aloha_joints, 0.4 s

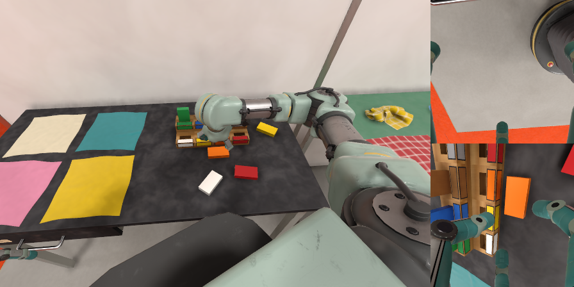R joints 68 47 -77 121 94 -129 -14, 502 -274 951, 39 -29 -88, -53 71 -46, 59, tips 0 -19 147, 41 23 147, -41 23 147. L joints 95 74 -107 121 -123 94 -71, 378 379 951, 0 0 -100, 0 -100 0, 142, tips 0 82 147, 71 -41 147, -71 -41 147. Torso joints 417. Base. Head -28 49. Camera 94 -36 1450, 58 -32 -75, -48 -88 0
[1.661, 1.296, -1.867, 2.120, -2.155, 1.643, -1.234, 1.00, 0.000, 0.082, 0.147, 0.071, -0.041, 0.147, -0.071, -0.041, 0.147, 1.182, 0.816, -1.346, 2.118, 1.636, -2.256, -0.250, 0.42, 0.000, -0.019, 0.147, 0.041, 0.023, 0.147, -0.041, 0.023, 0.147, 0.417, 0.000, 0.000, 0.000, -0.497, 0.849]

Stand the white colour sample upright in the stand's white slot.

[1.662, 1.296, -1.867, 2.121, -2.155, 1.644, -1.234, 1.00, 0.000, 0.082, 0.147, 0.071, -0.041, 0.147, -0.071, -0.041, 0.147, 1.094, 0.820, -1.284, 2.019, 1.773, -2.066, -0.302, 0.42, 0.000, -0.019, 0.146, 0.041, 0.023, 0.148, -0.042, 0.023, 0.147, 0.417, 0.000, 0.000, 0.000, -0.496, 0.849]
